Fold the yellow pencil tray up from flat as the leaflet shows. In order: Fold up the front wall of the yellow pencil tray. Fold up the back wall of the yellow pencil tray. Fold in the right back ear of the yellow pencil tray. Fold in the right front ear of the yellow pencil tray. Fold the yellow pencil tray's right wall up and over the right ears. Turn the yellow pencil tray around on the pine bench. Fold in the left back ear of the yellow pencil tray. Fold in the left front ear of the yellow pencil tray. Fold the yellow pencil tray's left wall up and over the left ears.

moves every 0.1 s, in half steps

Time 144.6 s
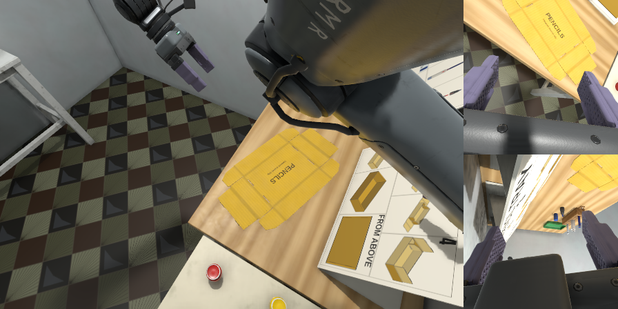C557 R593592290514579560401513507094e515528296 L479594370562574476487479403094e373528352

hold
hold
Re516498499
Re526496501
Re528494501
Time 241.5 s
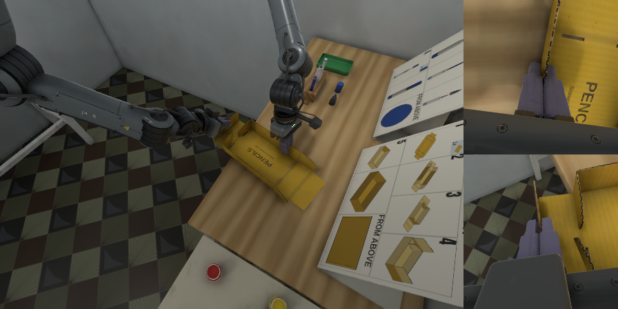C557 R489648379552565555572500431005e389563339 L539657355515597481431496428005e522556439

R510468490
R516464485
R521466481498500498500
R523470479496500496500
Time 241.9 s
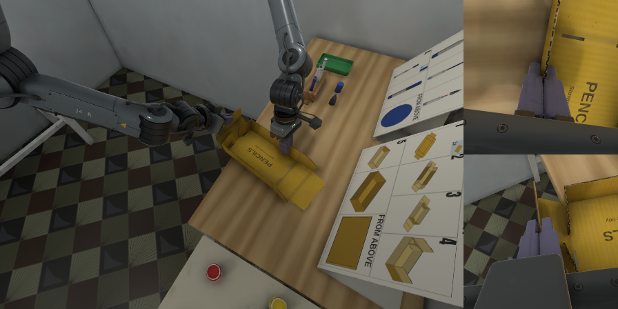C557 R492641376552566554572500431005e388562337 L539657355515597481431496428005e522556439

R523478477490500488500
R521486479483500483500
R515492483479500479500
R512498490477502475500
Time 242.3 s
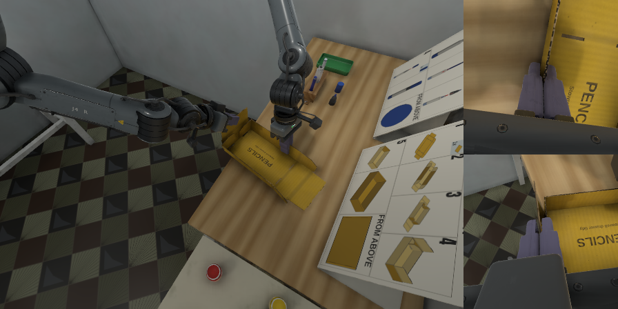C557 R497637372559565548572484432005e387561336 L539657355515597481431496428005e522556439

R504502496475502473500
R498504504475500473500
R494504506475500473500
R494504506475502473500
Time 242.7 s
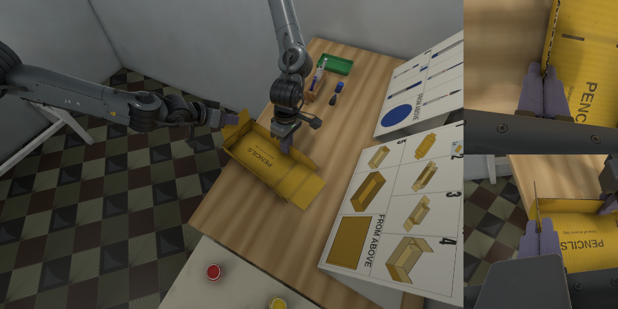C557 R497637372572559536566457438005e380560341 L539657354515597481431496428005e522556439

R494506506475502473500
R494506506475500475500
R496506506475500475500
R496508506475502475500
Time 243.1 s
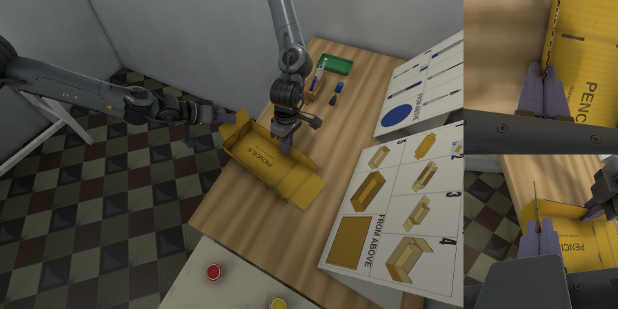C557 R495638374583549525555434449005e377559346 L539657354515597481431496428005e522556439

R496506504479502479500
R498504502485500484500
R502502500
hold
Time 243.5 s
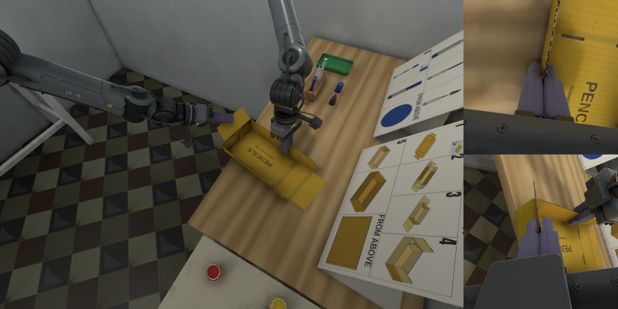C557 R494639374589542520546422457005e377559349 L539657354515597481431496428005e522556439

hold
hold
R502492500490500488514
R502486500479500477511
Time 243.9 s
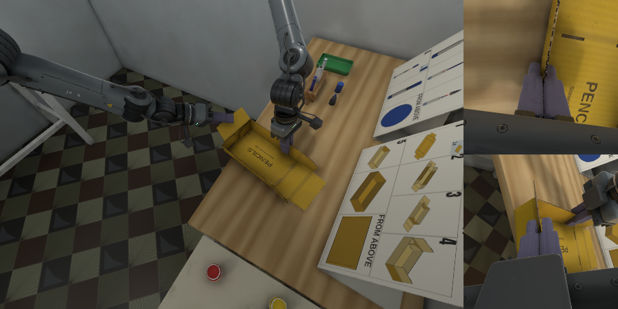C557 R494639375591538518542418462005e377559349 L539656354514597481431496428005e522556439

R502480502475502473500
R504476500475502471500
R498480504477500471500
R498480502475500471500
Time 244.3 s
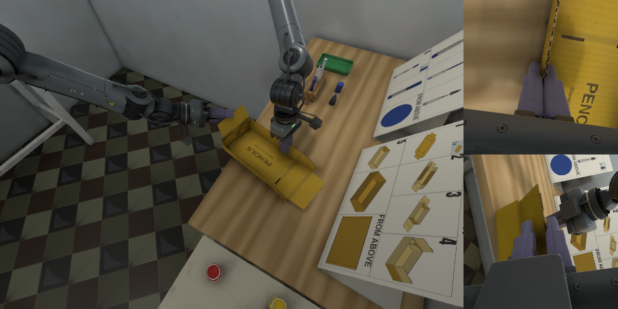C557 R494634375597521512523405478016e377560352 L538656355514597481431496428005e522556439

R498480502475500473500
R496482504477500475500
R496482502477500475500
R496482504475500473500
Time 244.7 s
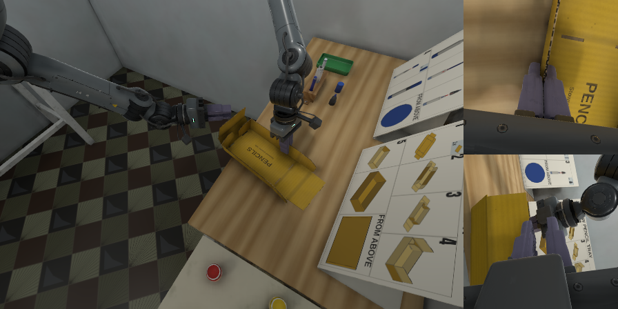C557 R493630375600503510503400497016e380561353 L539657355515597480431496428005e522556439

R496482504475500473500
R498484504479500479508
R498496502498498496500
R500510500516498513500
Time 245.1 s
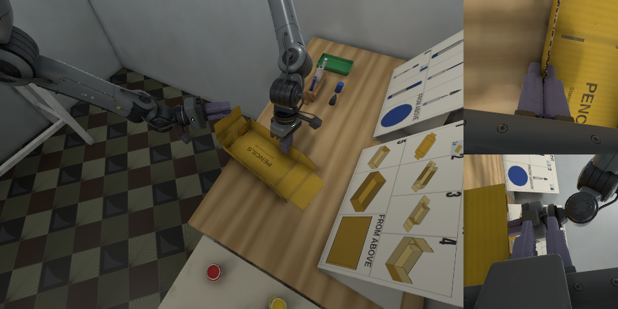C557 R493628376599495510494400505016e383562353 L539657355515597480431496428005e522556439

R500514500523498523500
R498514502525496525500
R498514500525496525500e478488493
R498514498525496525500e482490495
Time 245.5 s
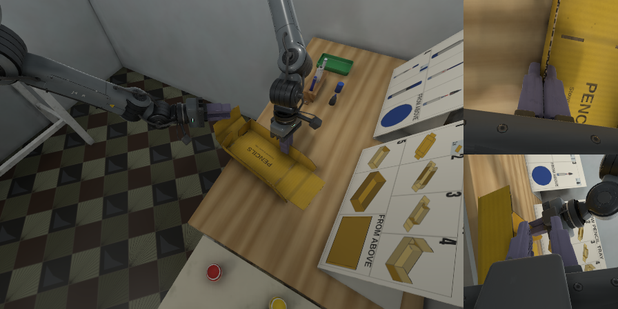C557 R493631376599509513511401488024e378560352 L539657355515597480431496428005e522556439

R498514500525496525500
R498514500523496523500
R498512502525496523500
R498512502525496525500
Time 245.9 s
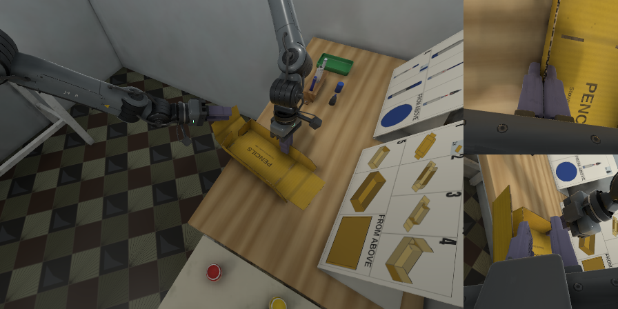C557 R492634376594526520532411468024e376559349 L539657355515597480431496428005e522556439

R498512502523496525500
R498512502525496525500
R496514502525498523500
R494510502523496521506
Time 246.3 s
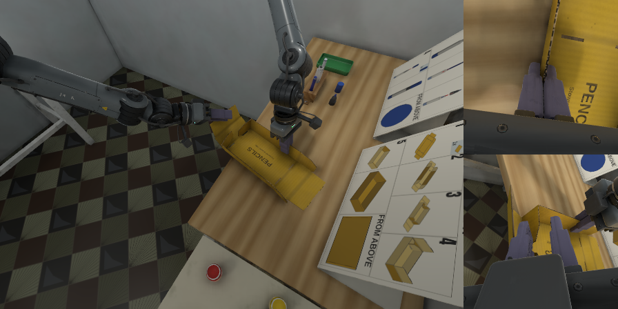C557 R491637377588539528548426454024e375558346 L539657355515597480431496428005e522556439

R484498513518488509500
R475486521516482493516
R471486527513480484500
R473494527509478480516
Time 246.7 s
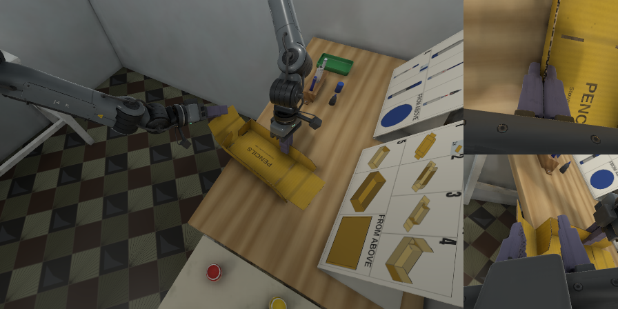C557 R486635382585530544551428452047e376557340 L539657355515597480431496428005e522556439

R477514521507478480500
R484530511507480480500
R492536504507480484500
R498536500508482488500
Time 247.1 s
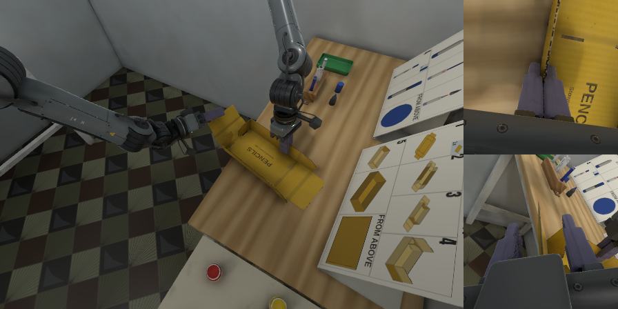C557 R483641384580516558547424456050e386561335 L539657355515597481431496428005e522556439

R502522496504490492500
R500506498502498498505
hold
R500500502
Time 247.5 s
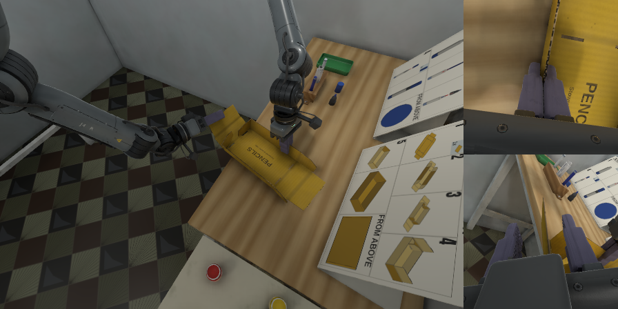C557 R483643383579513560547424455050e391562334 L539657355515597480431496428005e522556439

hold
R502500500498500500497
hold
hold
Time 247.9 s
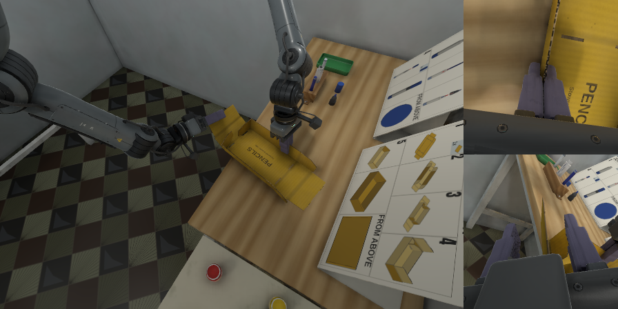C557 R483643383579514560547423456055e391562334 L539657355515597481431496428005e522556439

R484484515500502502500
R473474529498506502500
R465494535496508504500
R469520531494508504500
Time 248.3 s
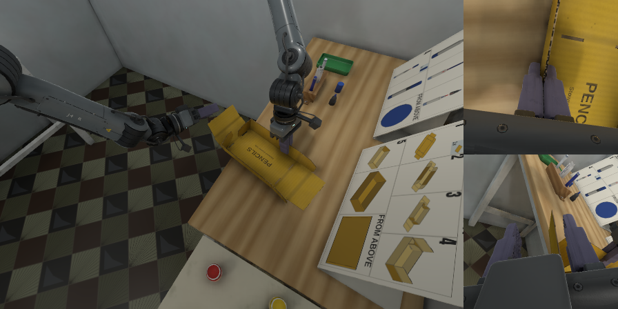C557 R477641389581517556547424456052e383560337 L538657354515597480431496428005e522556439

R481538521496508504500
R492548510496506504500
R512544494496506504500
R525528477496506504500
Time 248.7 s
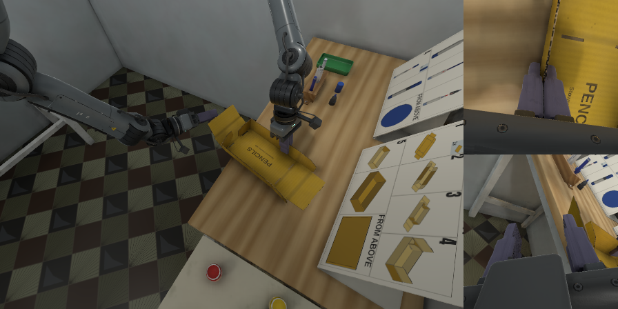C557 R477651390583521551547424455052e386563342 L539657355515597480431496428005e522556439

R535498467
R537472463
R539464461500502500500
R541468461
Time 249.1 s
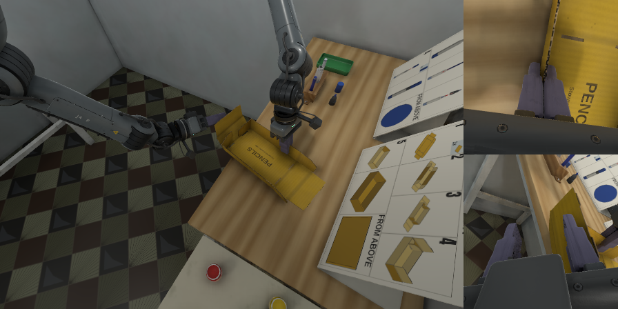C557 R485646383584522550547424455052e387562339 L539657355515597481431496428005e522556439

R543478461500500500500
R543486459
R539496463502500502500
R533506469506500506500
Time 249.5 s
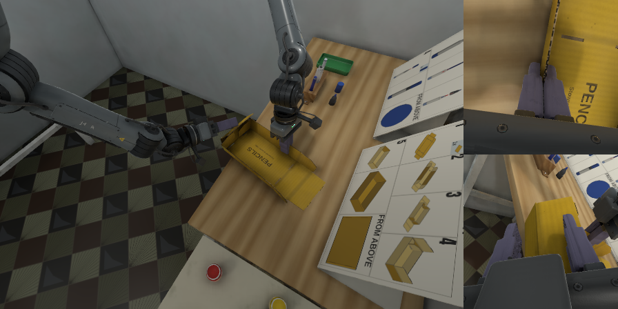C557 R495643373583522550548425454052e391562334 L539657355515597481431496428005e522556439

R525514475510498508500
R517518481514498512503
R514520490519498517500
R512518496523496521491
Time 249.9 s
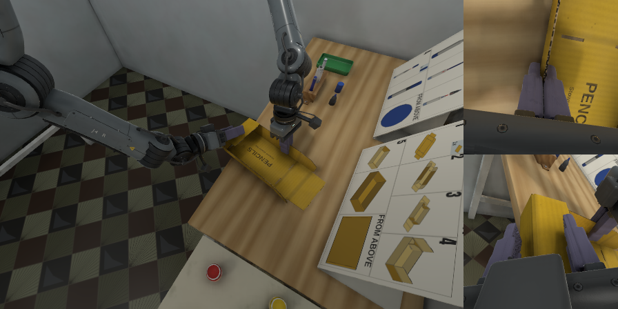C557 R499647370580524555556436446053e398564332 L539657355516597480431496428005e522556439

R510514500523496517500
R510508504520494511500
R508508506518494509500
R512508506518494511484
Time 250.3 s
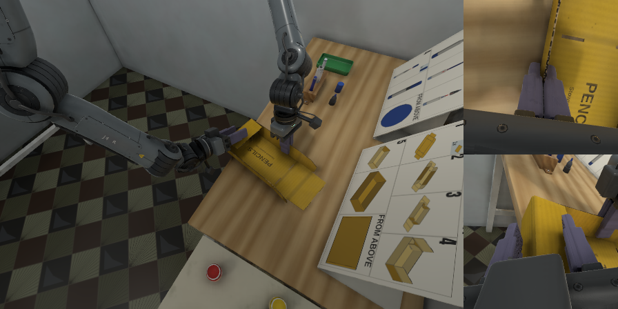C557 R501647369577520561561449440045e405565330 L539657355515597480430496428005e522556440

R510512514521496521500
R513516520521498527500
R511520518513498522500
R507522518504498514500
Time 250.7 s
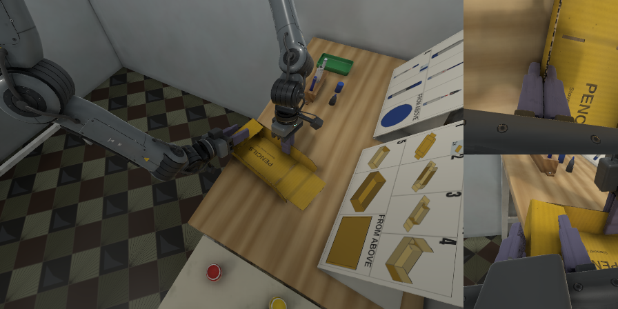C557 R503646369575520564566463435041e409565330 L540657355515597480430496429005e523555439

R505522518
hold
hold
hold
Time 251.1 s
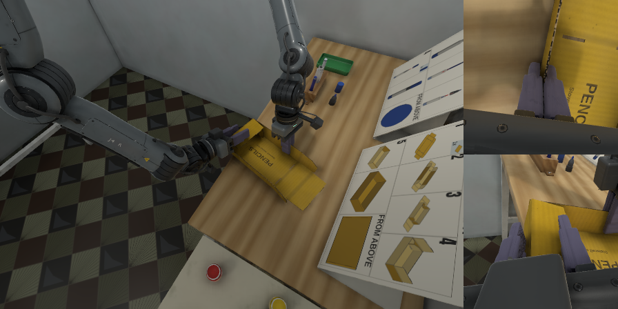C557 R503646369575520563566463434042e409565330 L540657355515597480430496429005e523555440

hold
hold
R498506512500498504503
R494494508502498498500
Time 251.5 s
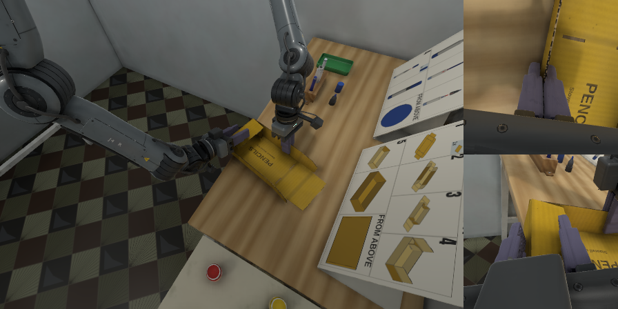C557 R502646369575519563565463434041e408565330 L540657355515597480430496429005e523556440

R492494508506490490500
R494498504509486482500
R506498506506490488500
R512500514
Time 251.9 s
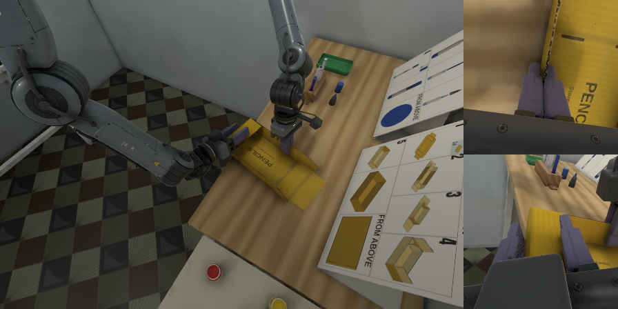C557 R502645370572509569566459437045e417565328 L539657355515597481431496428005e522556439

hold
R502502504
R502500500500500500503
hold
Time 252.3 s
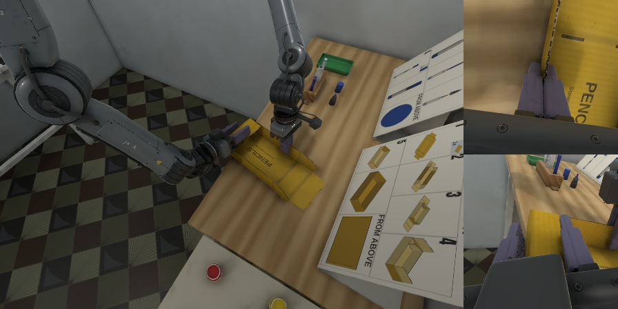C557 R503645371572510569566460437045e418565329 L539657355515597481431496428005e522556439

hold
hold
R500502500500500500503
R500502500500500500495
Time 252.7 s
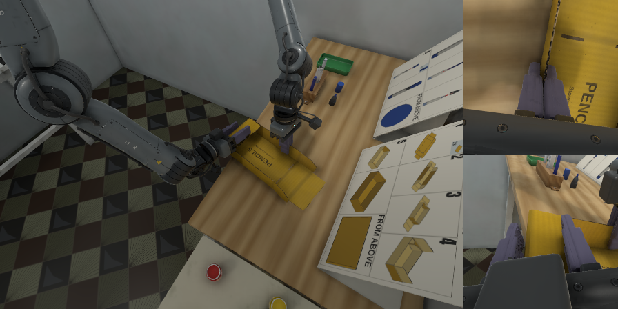C557 R503645371572509569566460437048e418565329 L539657355515597480431496428005e522556439

hold
R500500500
hold
hold
R502508500496504506500
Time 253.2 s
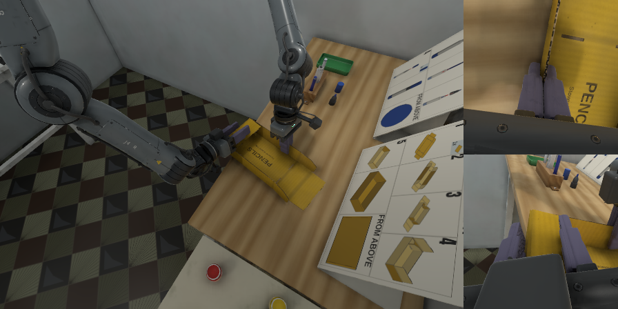C557 R503645371572509569566460437043e418565329 L539657355515597481431496428005e522556439

R502514502492508514497
R500516502493508518500
R500516498495506520495
R502516496499506524505
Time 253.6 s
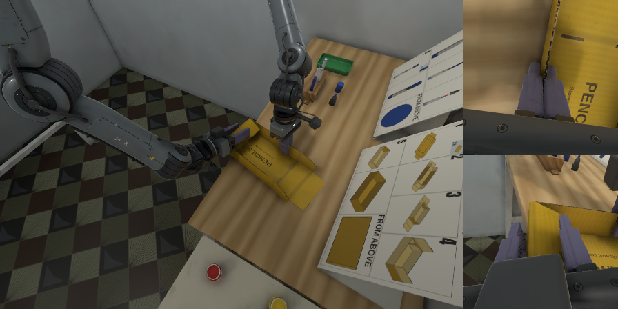C557 R503648372573520565567464436043e411566331 L539657355515597480431496428005e522556439

R500514498499506524500
R500508498498506514500
hold
R500502500
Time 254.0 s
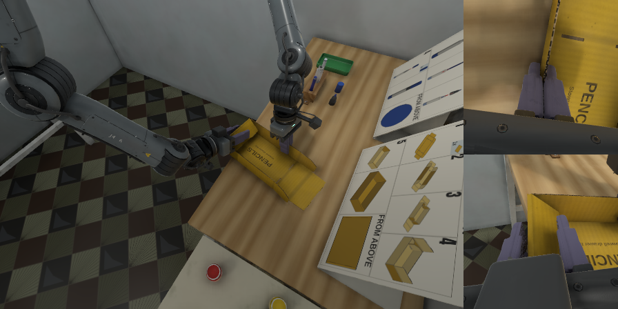C557 R503650371572531562569473433038e408566332 L539657355515597480431496428005e522556439

hold
hold
hold
R498508500498502512495e492502508
R496514498499504524490e484502511
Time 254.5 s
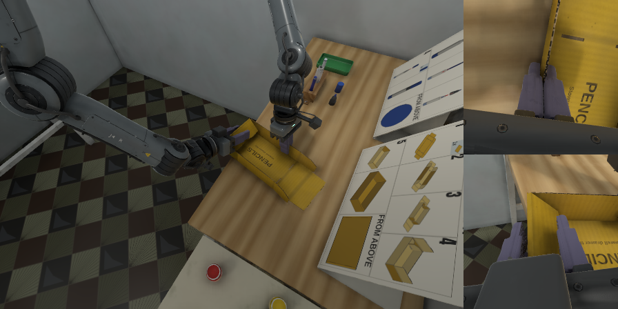C557 R503651371571534561570475433038e407566332 L539657354515597480431496428005e522556439

R496514500499504528489
R494514502501502530483
R494512502505502530500
R496510500507502530496
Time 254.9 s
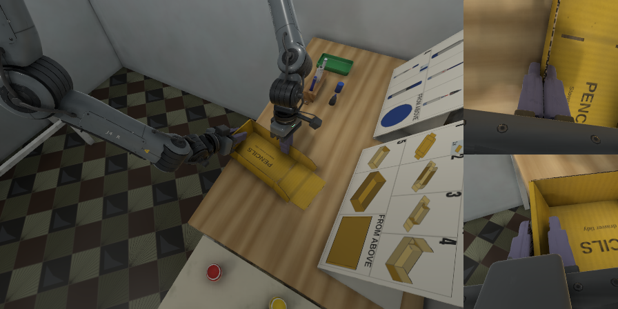C557 R502654371564548560572492431021e405566333 L539657354515597480431496428005e522556439

R494506504507500526500
R494504504507500520500
R494502502
hold
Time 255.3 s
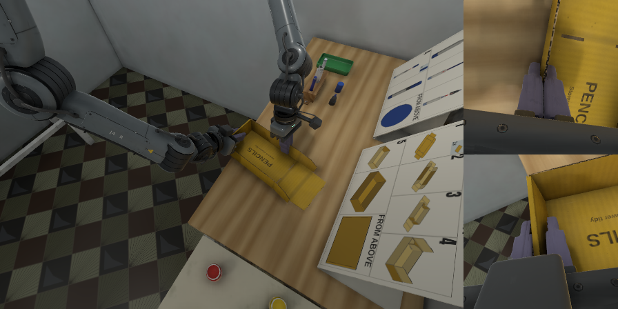C557 R501655372557554562572505430017e407566332 L539657355515597480431496428005e522556439

hold
hold
R498500500502498504497
R494500500502498508494
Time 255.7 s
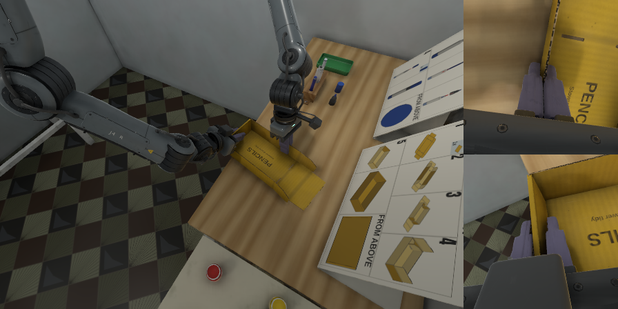C557 R500655372555554563572507431017e407566332 L539657355515597481431496428005e522556439

R494500500502500508500
R494500500502500506500
R496502500
R498502500500498502500
